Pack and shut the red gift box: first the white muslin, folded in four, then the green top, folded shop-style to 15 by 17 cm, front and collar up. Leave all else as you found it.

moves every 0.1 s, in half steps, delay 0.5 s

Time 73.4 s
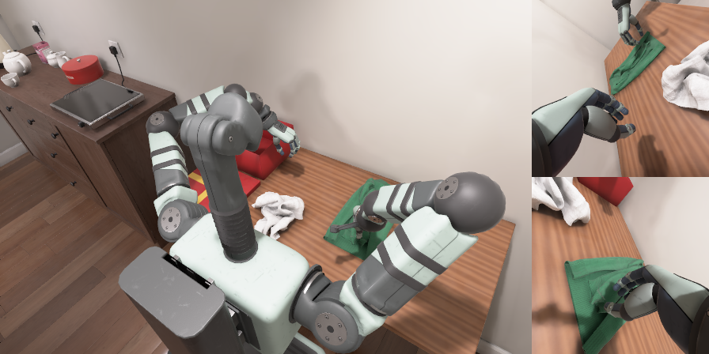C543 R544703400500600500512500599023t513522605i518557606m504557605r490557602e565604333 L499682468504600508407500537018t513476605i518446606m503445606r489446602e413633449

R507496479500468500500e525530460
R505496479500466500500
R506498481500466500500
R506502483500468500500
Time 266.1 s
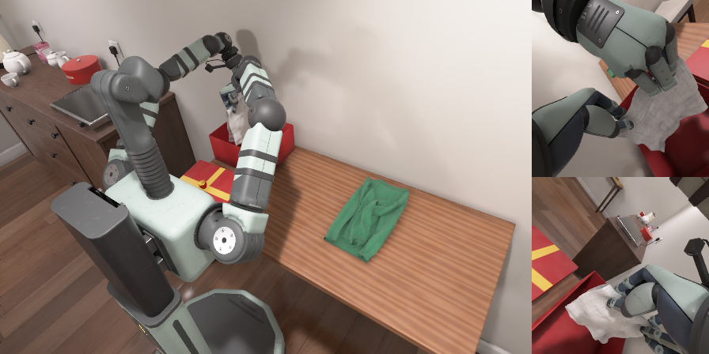C543 R453660507495600504420494560000t512529604i518541605m502542605r488540603e489615420 L467660526496600505420494560000t513470605i518458605m506457606r490462603e403617486

R495532505505500505500 L493532507504498503500
R496524502 L495524505504500501500
R498512500502500502500 L496512501
R498502498
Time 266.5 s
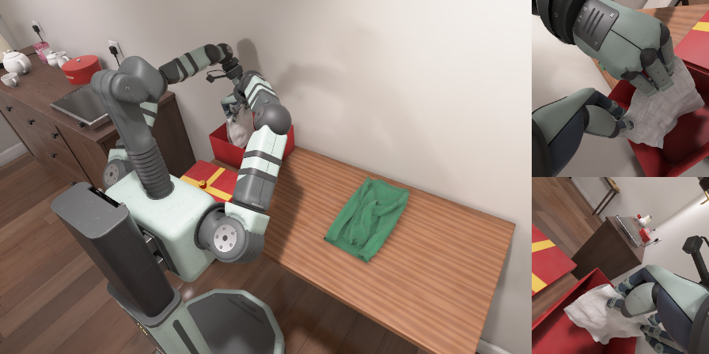C543 R450671511490599507420488559000t512529604i518541605m502542605r488540603e492620423 L465671530492599512420487559000t513470605i518458605m506457606r490462603e401618488

L499498496
hold
hold
hold
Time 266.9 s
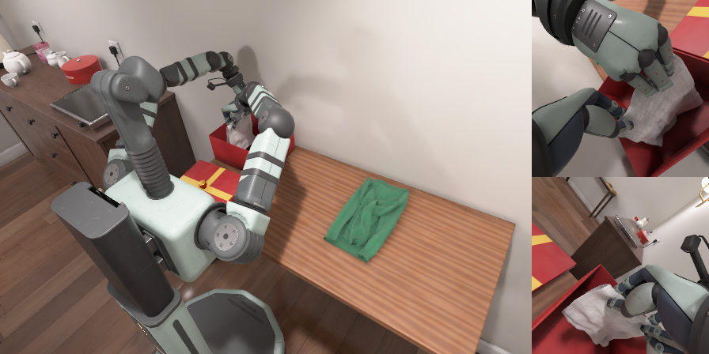C543 R449679513486599510421483559000t512529604i518541605m502542605r489540603e494625425 L463679532490598515420483558000t513470605i518458605m506457606r490462603e399619489

hold
hold
R492498503502502502500 L492496503502500502500
R483496510 L483494510
R476494515502500504500 L476494515502500502500
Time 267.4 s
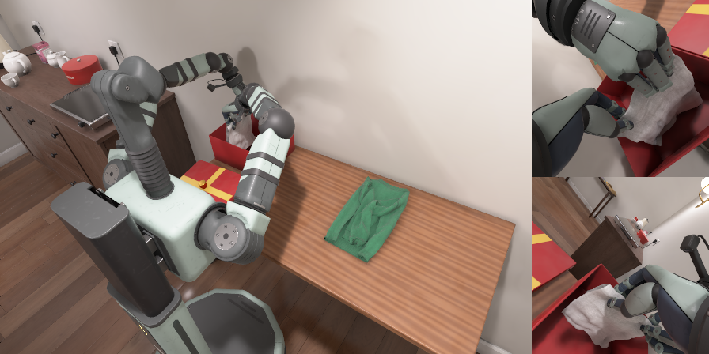C543 R449679513486598510421483559000t512529604i518541605m502542605r489540603e494625426 L463679532491598516420483558000t513470605i518458605m506457606r490462603e399619489

R472492518502500504500 L472494518
R470494518505500505500 L470492520502500504500
R472492518 L470492520
R478492515502502504500 L478492515502500502500
R481496510502502504500 L481494510502500502500
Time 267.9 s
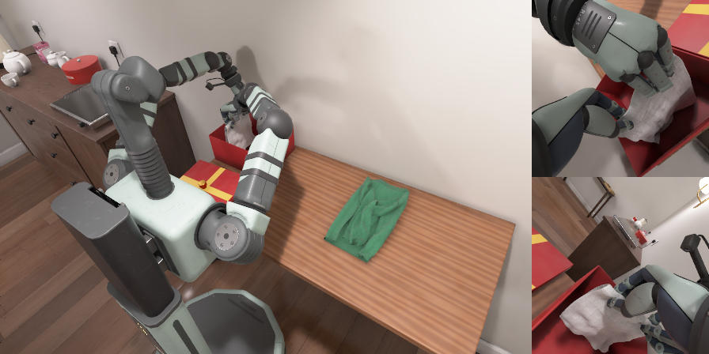C543 R446679515485598511422481559000t512529604i518541605m502542605r489540603e493626426 L460679534490598517420482558000t513470605i518458605m506457606r490462603e399619489

R488498504 L489496505
hold
hold
hold
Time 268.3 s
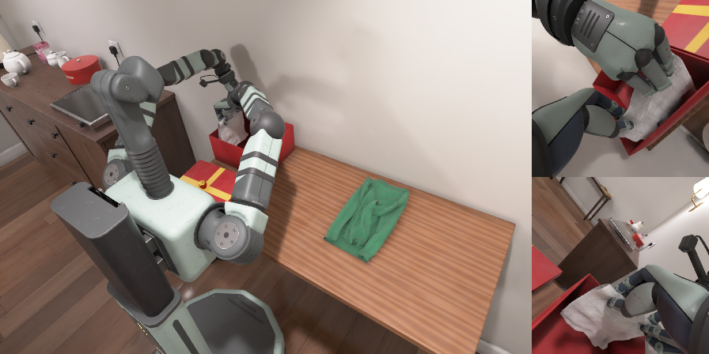C543 R440678520482597513422478559000t512529604i518541605m502542605r489540603e488629430 L454678539488598518421480558000t513470605i518458605m506457606r490462603e398619489

hold
R507502493 L505504493
R513508488500498498500 L509510489498500500500
R514512486 L514514486
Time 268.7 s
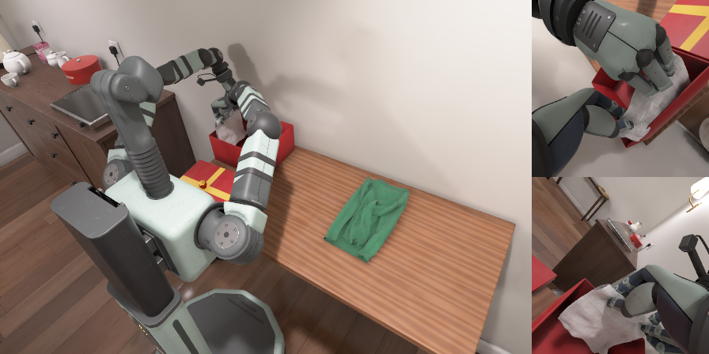C543 R438677521481597514423476559000t512529604i518541605m502542605r489540603e486630431 L452677540487597518421479558000t513470605i518458605m506457606r490462603e397619489

R516516484500500498500 L516514484
R520516481498500498500 L518516482500500498500
R522516479498500496500 L520518481498500498500
R524518479497500494500 L524518479498500498500
R525518479495500495500 L525518479498500498500
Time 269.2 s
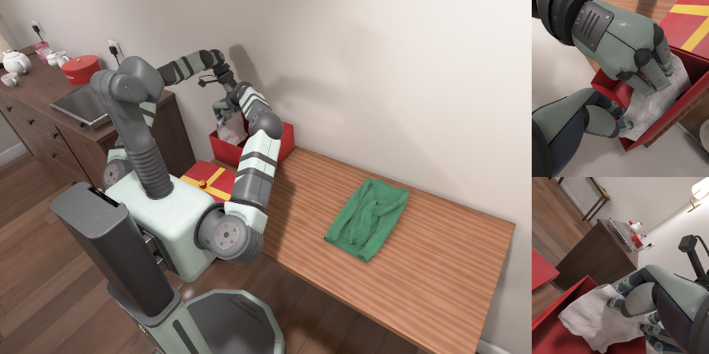C543 R439679520481597514422477558000t512529604i518541605m502542605r489540603e487630431 L453679539487598518421479558000t513470605i518458605m506457606r490462603e397619490

R527518476493500493500 L527518476498500496500
R529518476493500491500 L529520474
R529520474493500491500 L529520474499500496500
R531522474493500489500e511500495 L531522474498500496500
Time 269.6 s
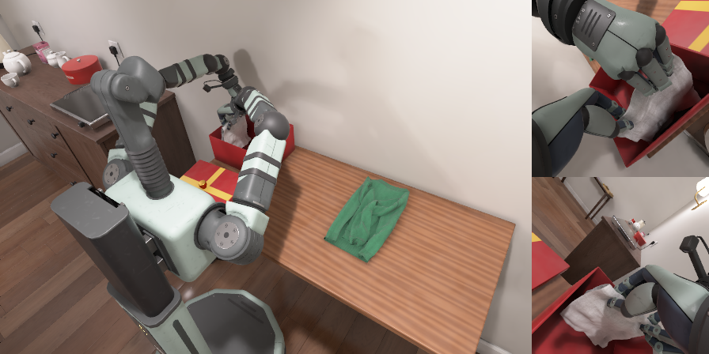C543 R444683517484598513422479559000t512529604i518541605m502542605r489540603e491629429 L458683536488598516421481558000t513470605i518458605m506457606r490462603e398620490

R529522474493500489500 L529522474498500496500
R529524474493500489500 L529524476498502496500e513526510
R527524476493500489500 L527522476497502494500
R525524479491500489500 L525524477497500494500
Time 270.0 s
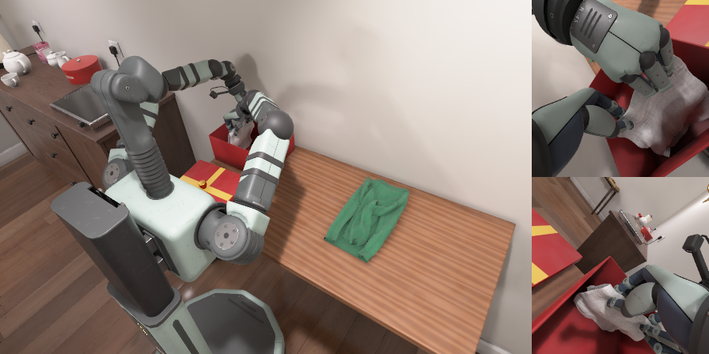C543 R450687512490599508421487559000t512529604i518541605m502542605r489540603e493627427 L464688531490598515420483558000t513470605i518458605m506457606r490462603e399622491

R524522479491500491500 L524524479498500496500
R522524481493500491500 L522524481498500496500
R520524483493500489500 L522524481
R518524484493500489500 L518524484498500498500
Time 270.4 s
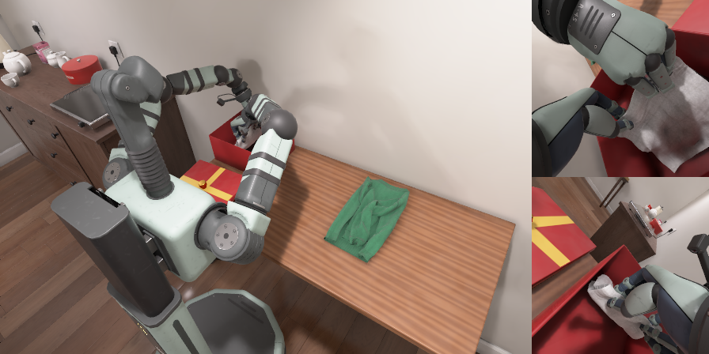C543 R457693507498600502420497560000t512529604i518541605m502542605r489540603e495626425 L471693526493599513420487559000t513470605i518458605m506457606r490462603e401625492

R514520486495500491500 L516522486
R512518486495500493500 L514518486500500498500
R511516489495500493500 L511516489499500496500
R509514491495500495500 L507514491
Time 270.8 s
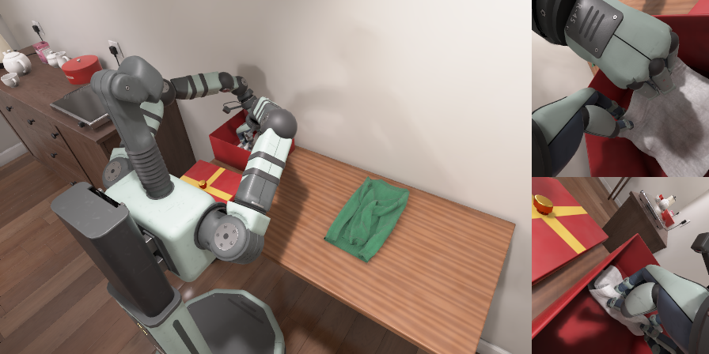C543 R462699503505600496420507559000t512529604i518541605m502542605r489540603e495625425 L476699522496599511420490559000t513470605i518458605m506457606r490462603e403629494

R505508493 L503508494
hold
hold
hold
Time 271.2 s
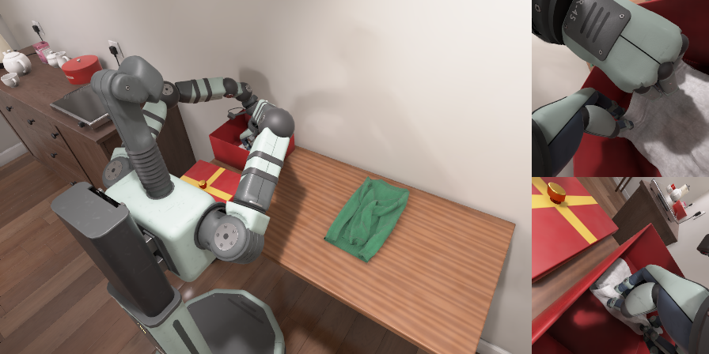C543 R466703501512599491420515559000t512529604i518541605m502542605r489540603e494625426 L480704519497599510420492559000t513470605i518458605m506457606r490462603e405632494

R503498494500502498500 L503498496498500498500
R507500491497502494500 L507498493495502495500
R511500489497500492500 L511500489493502491500
R512500486495500493500 L515500488493500489500
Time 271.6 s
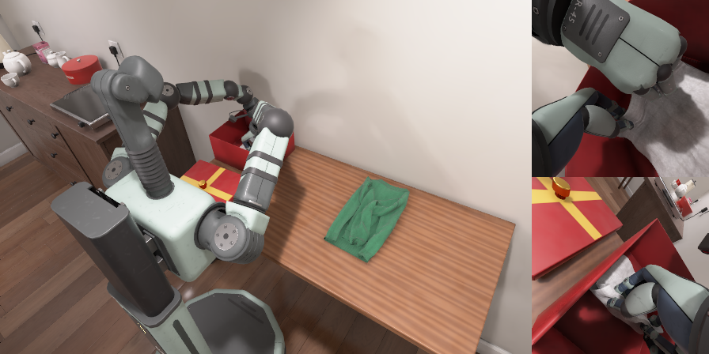C543 R467705500514599490421517558000t512529604i518541605m502542605r489540603e493626426 L480705519498600509420493559000t513470605i518458605m506457606r490462603e405633495

R514500484495502495500 L515500488493500489500
R514500484495502495500 L515500488493502489500
R512500486495500495500 L513498488495502491500
R509500489497500494500 L509498491495500491500
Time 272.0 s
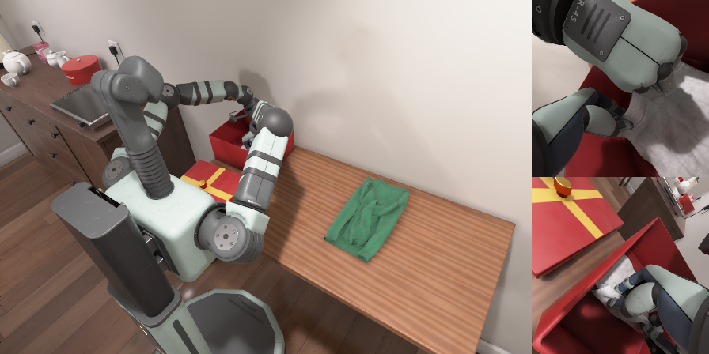C543 R468705499516598488422520559000t512529604i518541605m502542605r489540603e493625426 L482705518501600507420497560000t513470605i518458605m506457606r490462603e405634495

hold
R501498496
L502498498
hold
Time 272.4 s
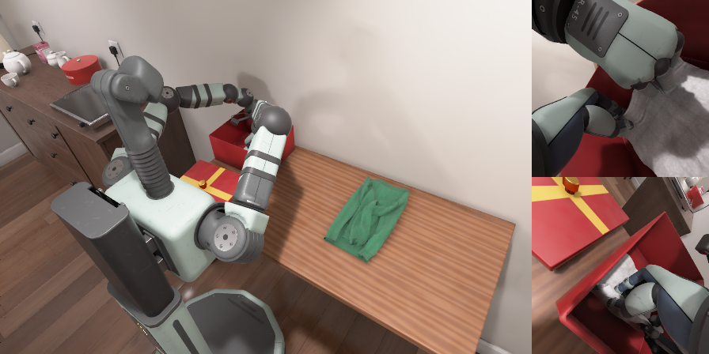C543 R471705496520597485423525558000t512529604i518541605m502542605r489540603e492623425 L485705515509600501421507561000t513470605i518458605m506457606r490462603e403638497

Rr502494497
Rt504532485
Rt504527488i498486493m502494496r501497498 Lt503473487i497516492m499507496r499498500
Rt502512496i499500499m501503499r500509501 Lt501489495i499501498m498497498r499489501
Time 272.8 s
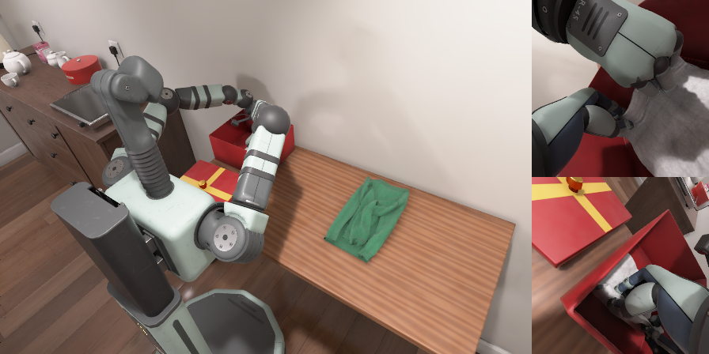C543 R472706496522596484423527558000t512529604i518541605m502542605r488540603e491623425 L486706515512599499421511560000t513469605i518458605m506457606r490462603e402639498

Rt501495500i500513501m501515501r500516501 Lt500507499i500487500m499485500r499480501
Rt501489501i500517501m500516501r499518500 Lt500513500i499484500m498488499
R500498498500500500500t500485501i500516500m502515500r501512499 Lt500516501i499484500m499486500r501490499
Rt500491500i500511499m501507499r501508499 Lt500510501m499493500r501494498
Ri500504499 Lt500503500i500496500
Ri500501500
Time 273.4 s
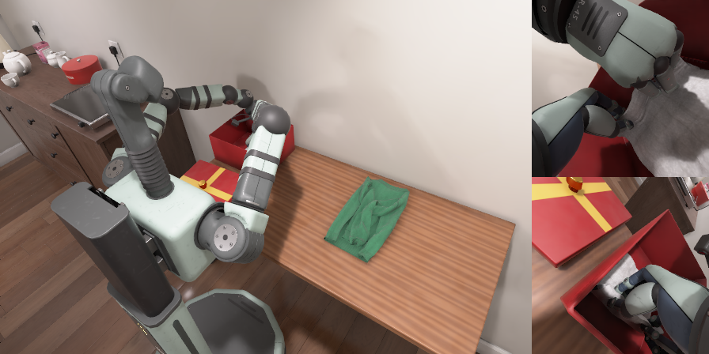C543 R472706496522596484423527558001t512529604i518542605m502543605r489541602e491623425 L486706515512599499421510560000t513469605i519457606m505456606r489459603e402639498

Rt500501500 L499498496r500499500
hold
hold
hold
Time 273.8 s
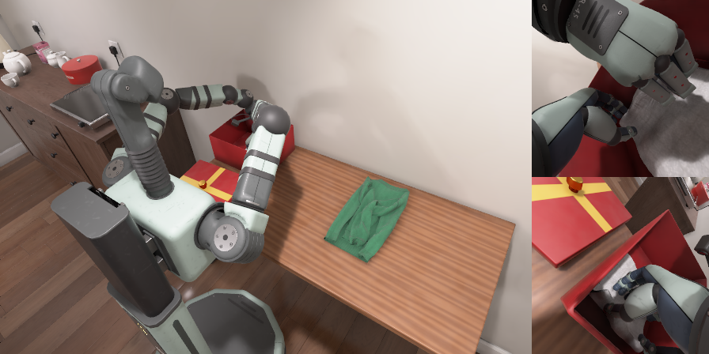C543 R472706496522596484423528558029t513518605i518559605m503560605r489558602e491623425 L486706515512599499421510560029t513482605i517440605m503440605r489442603e402639498

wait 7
R501484496500500502500 L501484494
R503468494502500504500 L503470494
R505456491505500505500 L503456492
R507450491505500505500 L501448494502500502500
R507442491505500507500 L499442496502500504500
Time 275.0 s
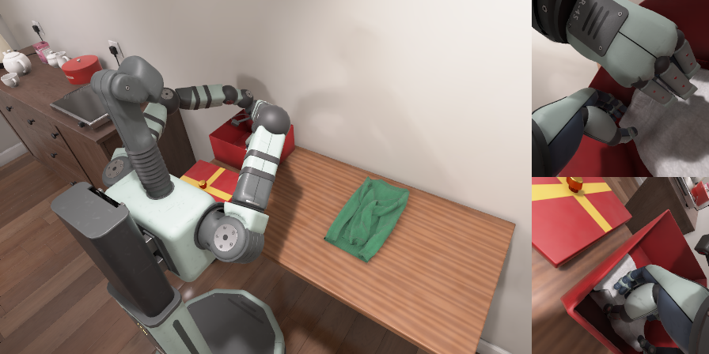C543 R472706496522596484423528558029t513519604i518560605m503560605r490560602e491623425 L486705515512599499421510560030t513482604i518439605m503440605r489440602e402639498

R505438489507498511500 L498438496503500506500
R505434489510500513500 L496434497505500505500
R504432487507500511500 L494432497505500505500
R502432486507500511500 L488432500
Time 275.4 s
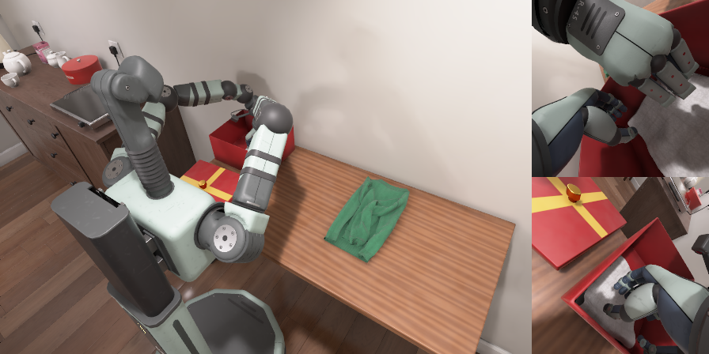C543 R473699495519597486423524559029t513519604i518560605m503560605r490560602e493620423 L487698514512599499421510560030t513482604i518439605m503440605r489440602e402636497

R500436486509500511500 L486436502502500504500
R500442486507500511500 L484442504505500505500
R502448486507500509500 L484448504
R500456488505500507500 L486456504502498504500
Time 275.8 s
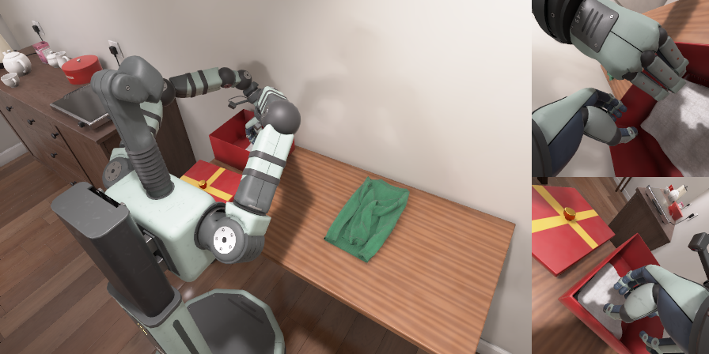C543 R473687494513599491421516559029t513519604i518560605m503560605r490560602e497614416 L486687514509600502421506560030t513482604i518439605m503440605r489440602e403629494

R499464490505500505500 L488464504
R499480494502500504500e511506495 L492480501502500502500
hold
R500500498
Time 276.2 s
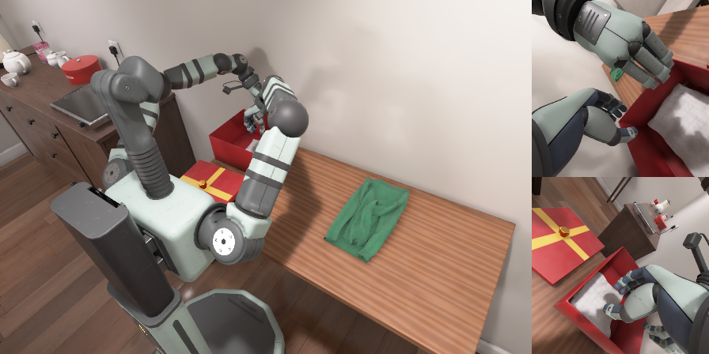C543 R474672491504600497420505560029t513519604i518560605m503560605r490560602e501610409 L483671515506600505420502560030t513482604i518439605m503439605r489440602e403621489

hold
hold
hold
B499497500
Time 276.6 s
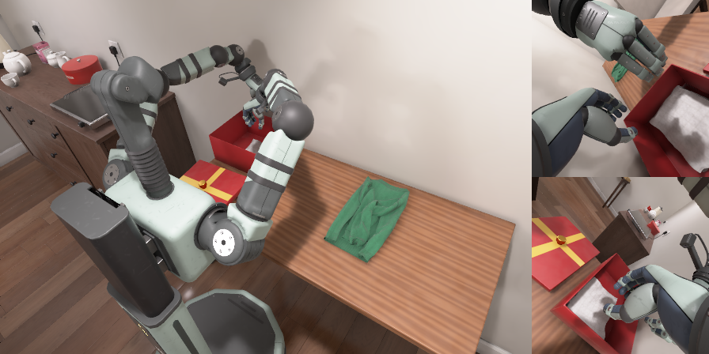C543 R474665490500600500420500560029t513519604i518560605m503560605r490560602e504609405 L481665516504600506420500560030t513482604i518439605m503439605r489440602e403618487

B497490498
B493479496
B489467493
B485457492
B483450490
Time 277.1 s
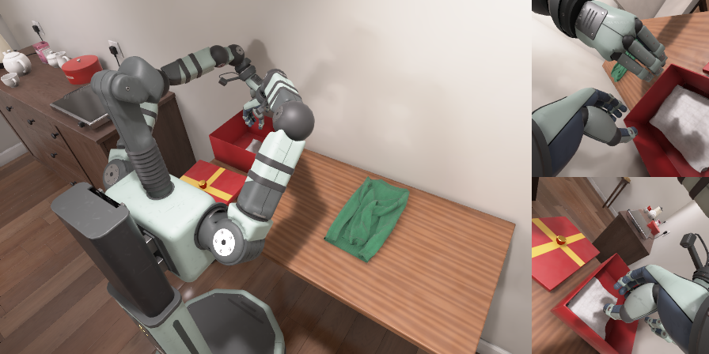C543 R474665490500600500420500560029t513519604i518560605m503560605r490560602e504609405 L481666516504600506420499560030t513482604i518439605m503439605r489440602e403618487

B481444489
B480441488
B479439488
B479440488
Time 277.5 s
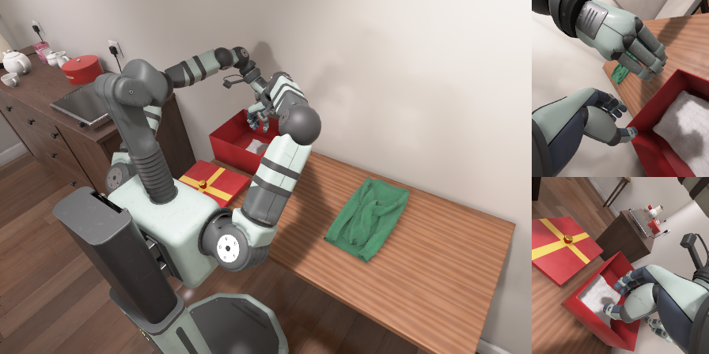C543 R477666485501600499420501561029t513519604i518560605m503560605r490560602e509609396 L485666511504600505420500561030t513482604i518440605m503439605r489440602e409618480

B481443489
B482447490
B485455491
B488464492
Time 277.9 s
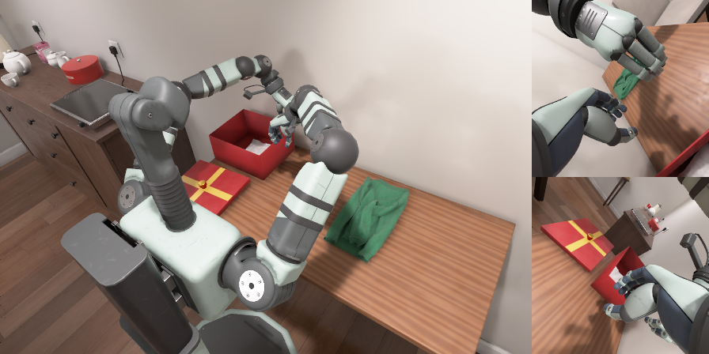C543 R497666459500600500423500563029t513519604i518560605m503560605r490560602e524609372 L506666485504600506423500564030t513482604i518440605m503439605r489440602e426618459

B491473494
B494484497
hold
hold
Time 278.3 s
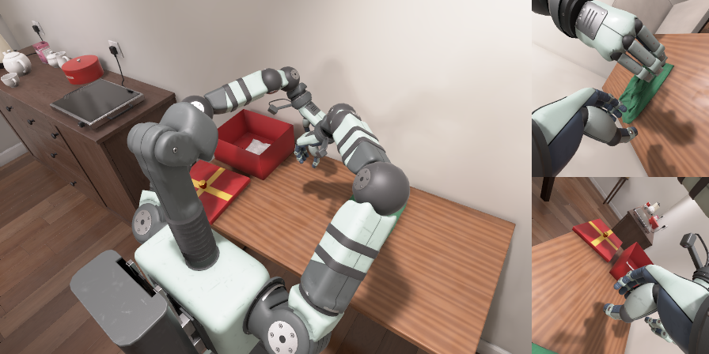C543 R515665433500600500425500566029t513519604i518560605m503560605r490560602e538609346 L524665459504600506425499566030t513482604i518440605m503439605r489440602e443618436

hold
hold
hold
hold
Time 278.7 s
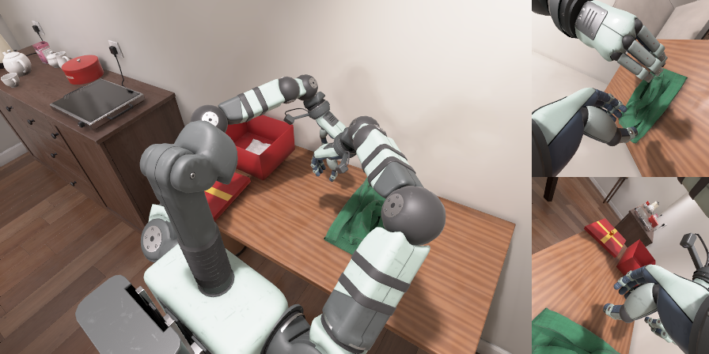C543 R523665420500600500426500567029t513519604i518560605m503560605r490560602e545609333 L533666446504600506426499567030t513482604i518440605m503439605r489440602e452618425

hold
hold
R501506496t500499500i500501500m500501500r500501500 L502502500500494500500t500501500i500499500m500499500r500499500
R503514490t500495500i500504500m500504500r500505500 L506506501498488500500t500504500i500496500m500496500r500495500
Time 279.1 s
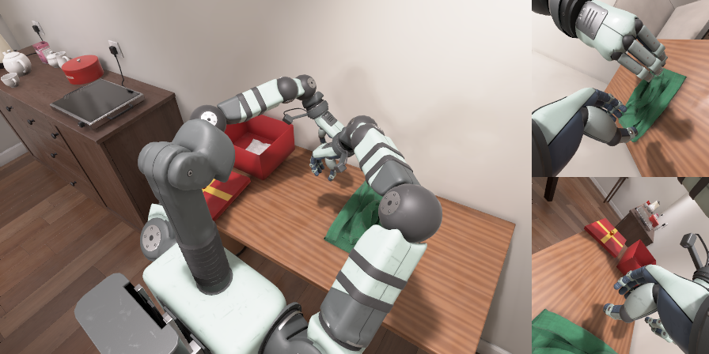C543 R522666422500600500426500567029t513519604i518560605m503560605r490560602e545609334 L532666447504600505426500567030t513482604i518440605m503439605r489440602e452618425

R506518487t500494500i500505500m500505500r500505500 L508508501498484500500t500505500i500495500m500495500
R506520485500498500500r500504500 L510508501498482500500r500496500
R506522485t500498500 L512510502496480501500
R508526485 L513512504496480499500
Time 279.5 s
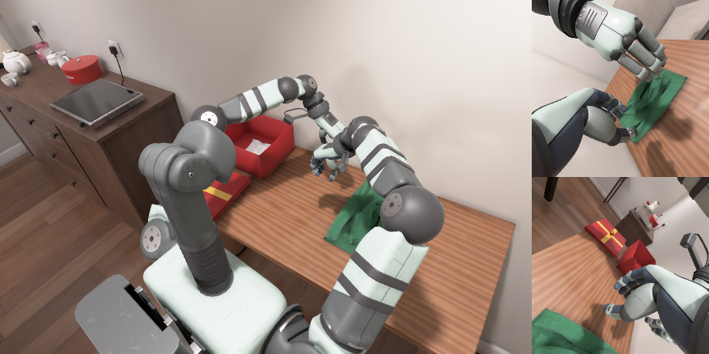C543 R523665421500600500426500567029t513519604i518560605m503560605r490560602e545609333 L533666447504600506426499567030t513482604i518440605m503439605r489440602e452618425

R510528483 L513514504498476498500
R508530481500498500500 L515514504496474501500
R510532481 L515514504496474501500
R512534480 L517516504496472501500
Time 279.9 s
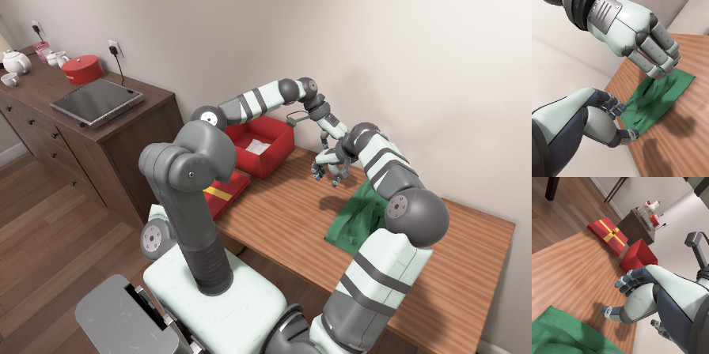C543 R524669419500600500426500567038t513514604i518564605m503565605r490565602e547610332 L535667447503600504419500559038t513486604i518435605m503435605r489435602e452619426

R509534479502498502500 L517516506496470501500
R509536479 L517516506496470499500
R511538478500498500500 L519518506496468499500
R511538478 L519518508496468501500
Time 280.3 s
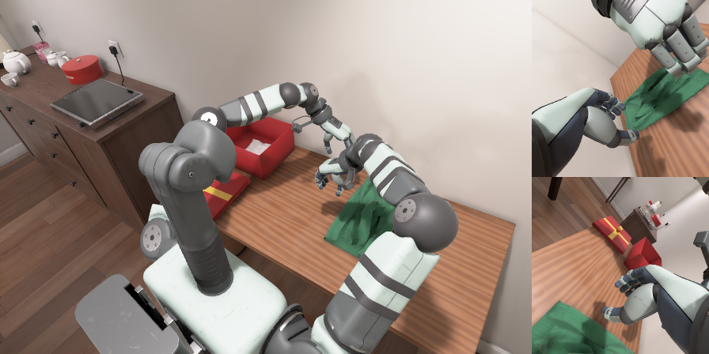C543 R526676416500600500425500566039t513513604i518565605m503565605r490566602e549611330 L538671449503600502410502543040t513487604i518435605m503434605r489435602e452620427

R511538478 L517518506494468501500
R511538478500498500500 L517518506494468499500
R511536478 L517516506496470499500
R511536478500498500500 L519516506496470501500
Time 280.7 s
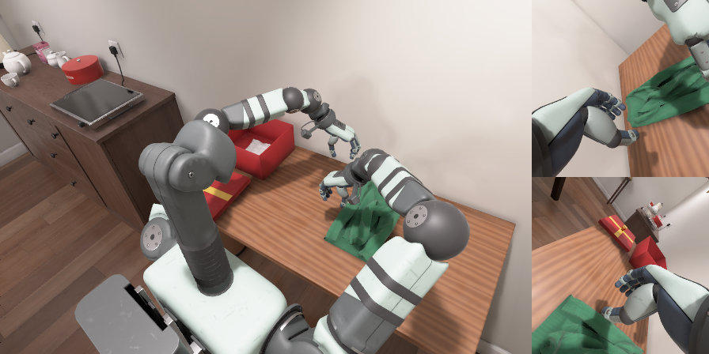C543 R528684412499600501425499566039t513513604i518565605m503565605r490566602e553613328 L542674450503600499403503523040t513487604i518435605m503434605r489435602e452622428

R511534478 L517516506496470501500
R509534479 L517516506496470501500
R510532481500498500500 L515516506496472501500
R510532483e518522498 L513514506496474501500
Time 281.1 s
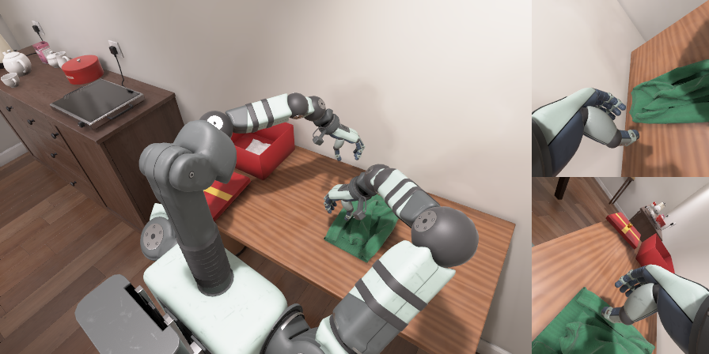C543 R531692407499600501424499565039t513513604i518565605m503565605r490566602e556616327 L546679452503600496400503498040t513487604i518435605m503434605r489435602e454625428

R508530485e518522498 L513512504496476501500
R506526485e512518498 L513512504498478498500
R506522485502498502500e508514499 L510512503498480498500
R504520487e508512499 L508508503498482500500
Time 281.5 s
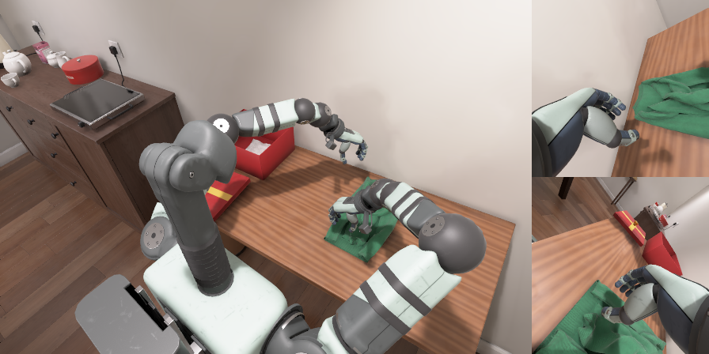C543 R534700403499600501423499564039t513513604i518565605m503565605r490566602e559618325 L550683454504600493403502475040t513487604i518434605m503434605r489435602e459627427

R505518489500500500500 L506506503498484500500
R505516489 L506508501498486500500
hold
hold
